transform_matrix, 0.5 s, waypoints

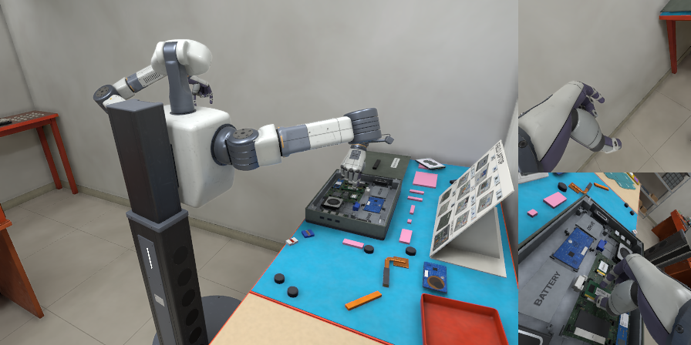R 485 -400 48, 0 0 -100, -100 -8 0, 7, tips 14 30 125, 16 59 126, 7 45 63, -10 43 56, -22 42 51. L 457 343 304, 0 0 -100, -99 17 0, 51, tips 15 -2 125, 15 -92 125, 6 -43 75, -10 -40 66, -22 -39 59. Base. Camera -613 -786 628, 72 55 -41, 59 -81 -5
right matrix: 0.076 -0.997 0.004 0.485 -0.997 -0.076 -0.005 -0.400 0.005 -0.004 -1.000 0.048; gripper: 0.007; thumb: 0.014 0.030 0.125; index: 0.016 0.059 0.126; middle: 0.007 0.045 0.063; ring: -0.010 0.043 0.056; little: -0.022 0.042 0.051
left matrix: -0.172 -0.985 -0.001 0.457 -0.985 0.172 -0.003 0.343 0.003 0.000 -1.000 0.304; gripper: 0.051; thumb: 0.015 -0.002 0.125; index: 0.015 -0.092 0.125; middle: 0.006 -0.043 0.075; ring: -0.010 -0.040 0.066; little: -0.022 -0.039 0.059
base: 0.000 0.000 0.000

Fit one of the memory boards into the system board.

right matrix: 0.084 -0.996 -0.001 0.485 -0.996 -0.084 -0.002 -0.400 0.002 0.001 -1.000 0.088; gripper: 0.011; thumb: 0.015 0.029 0.125; index: 0.015 0.066 0.125; middle: 0.007 0.044 0.073; ring: -0.010 0.041 0.062; little: -0.021 0.040 0.059
left matrix: -0.172 -0.985 -0.004 0.460 -0.985 0.172 -0.001 0.340 0.002 0.004 -1.000 0.305; thumb: 0.015 -0.001 0.125; index: 0.015 -0.091 0.125; middle: 0.007 -0.043 0.074; little: -0.021 -0.039 0.060
